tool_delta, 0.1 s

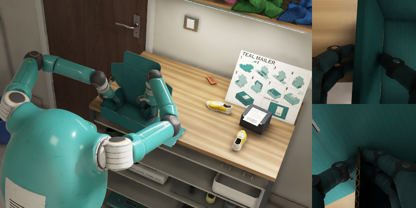R 36 1362 1531, -9 100 -4, -54 -2 84, 0, tips 0 -16 144, 12 2 145, -12 -1 144. L -145 1339 1602, 23 89 40, 86 1 -51, 28, tips 0 28 146, 12 -18 146, -12 -16 147. Base. Camera 2261, 4 64 77, 100 -6 0

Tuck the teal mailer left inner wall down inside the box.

R498498514500501500500t500503500i500498499m500497500 L490499506499495499497t500499500i500504501m500499500 B500500500
